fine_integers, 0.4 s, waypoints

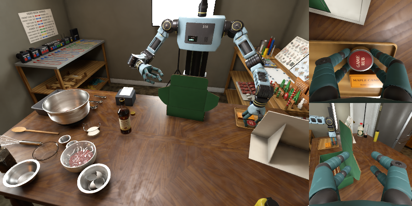R 560 -186 1144, 46 85 -25, 89 -45 10, 46, tips 19 -31 131, 19 31 131, -19 31 131, -19 -31 131. L 532 391 911, 0 0 -100, 0 -100 0, 42, tips 19 29 131, 19 -29 131, -19 -29 131, -19 29 131. Base. Camera 1423 59 1581, -79 -24 -56, -29 96 -1
55986,-18594,114422,-17547,-11728,-14500,4594,1866,-3109,13070,1857,3106,13117,-1857,3102,13071,-1857,-3078,13113,53177,39056,91102,-31393,-21,-26,4186,1899,2874,13063,1857,-2932,13103,-1857,-2926,13090,-1857,2932,13074,0,0,0

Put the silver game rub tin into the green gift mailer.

55978,-18601,114428,-17547,-11733,-14504,4550,1866,-3117,13071,1857,3102,13120,-1857,3072,13039,-1857,-3086,13116,53179,39024,93413,-31394,-23,-26,2625,1810,1824,12907,1857,-1432,12703,-1857,-1323,12732,-1857,1393,12717,-10,-3,0
